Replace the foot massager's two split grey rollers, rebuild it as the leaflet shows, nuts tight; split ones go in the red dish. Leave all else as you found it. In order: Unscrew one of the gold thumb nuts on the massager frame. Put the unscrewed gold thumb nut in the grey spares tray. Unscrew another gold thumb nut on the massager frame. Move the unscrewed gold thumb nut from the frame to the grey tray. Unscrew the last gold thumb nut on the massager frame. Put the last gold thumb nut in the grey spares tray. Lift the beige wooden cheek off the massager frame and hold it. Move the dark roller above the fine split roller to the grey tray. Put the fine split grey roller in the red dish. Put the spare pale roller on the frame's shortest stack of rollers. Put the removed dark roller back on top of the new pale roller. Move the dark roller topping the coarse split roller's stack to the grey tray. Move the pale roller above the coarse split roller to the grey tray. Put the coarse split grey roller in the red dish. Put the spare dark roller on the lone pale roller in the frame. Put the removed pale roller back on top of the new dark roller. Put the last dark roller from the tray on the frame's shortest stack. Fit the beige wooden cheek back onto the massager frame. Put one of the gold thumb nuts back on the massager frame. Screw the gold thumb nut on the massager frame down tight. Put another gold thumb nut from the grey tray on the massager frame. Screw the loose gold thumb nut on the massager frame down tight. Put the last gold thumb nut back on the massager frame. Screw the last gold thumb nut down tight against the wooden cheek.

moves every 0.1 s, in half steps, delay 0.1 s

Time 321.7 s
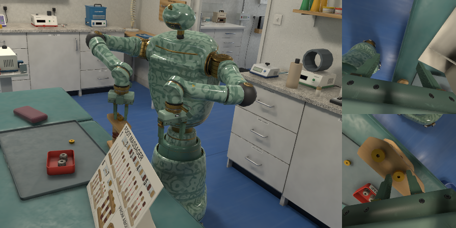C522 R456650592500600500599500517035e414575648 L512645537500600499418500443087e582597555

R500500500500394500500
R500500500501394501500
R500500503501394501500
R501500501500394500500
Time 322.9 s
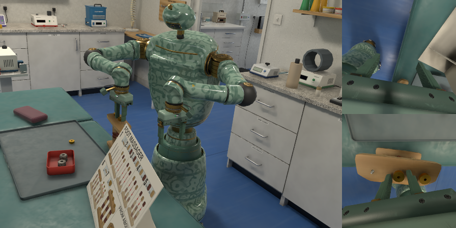C522 R456650592500600500415500553035e412596649 L512645537500600499418500443087e582597555

R501500501500394500500
R501500501500394500500
R499500501500394500500
R500500500500392500500
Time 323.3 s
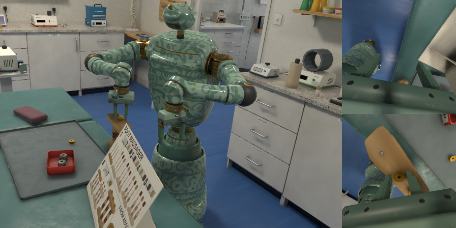C522 R456650592500600500403500476035e412603650 L512645537500600499418500443087e582597555

R501500501501392501500
R501498501501418501500
R501498501500462500500
R501500501500490500500
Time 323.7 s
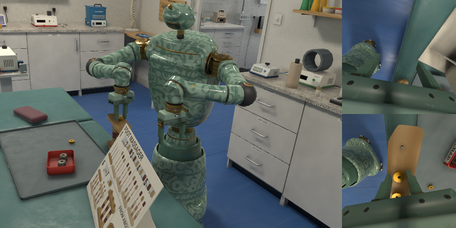C522 R456650592500600500432500427035e414607650 L512645537500600499418500443087e582597555

hold
R500500500500502500486
hold
hold
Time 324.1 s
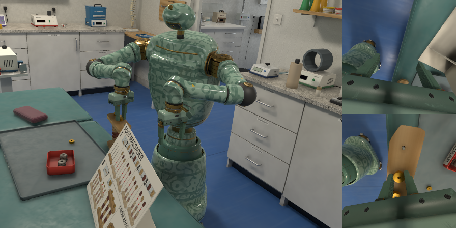C522 R456650592500600500432500427025e414607649 L512645537500600499418500443087e582597555

R500498503
R500498503500524500496e499500499
R500498503500566500500
R501498501500596500500
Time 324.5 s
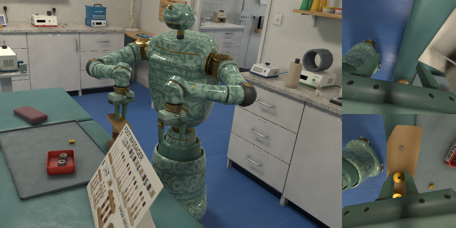C522 R456650592500600500417500444025e413606649 L512645537500600499418500443087e582597555

R501498501500606500500
R500498503499606501500
R500498503499606501500
R499498501499606501500
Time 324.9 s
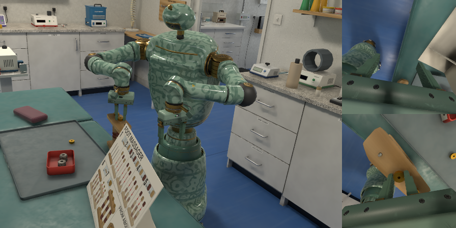C522 R456650592500600500402500520024e412599649 L512645537500600499418500443087e582597555

R500498500499606501500
R501498501499608501500
R501498501499608501500
R501498501499606501500
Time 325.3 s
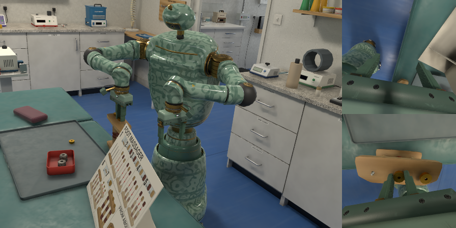C522 R456650592500600500447500585024e411592649 L512645537501600499418500443087e582597555

R501498501500606500500
R500498500499608499500
R500498500497608500500
R501496501499606501500
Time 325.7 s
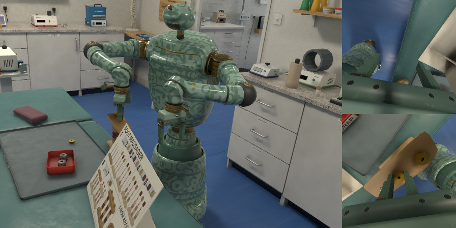C522 R456651592500600500525500597024e412585648 L512645537501600499418500443087e582597555

R501496501500606500500
R503496500499606499500
R503496500497606500500
R501496499499608501500
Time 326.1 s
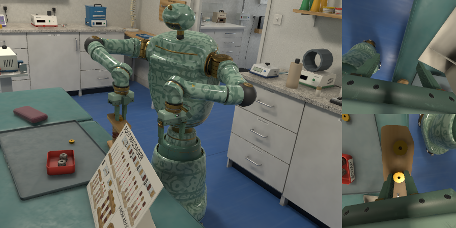C522 R456651592500600500587500550024e413578648 L512645537501600499418500443087e582597555

R500496500500606500500
R500496500497606500500
R501496499497608500500
R501496499499606501500
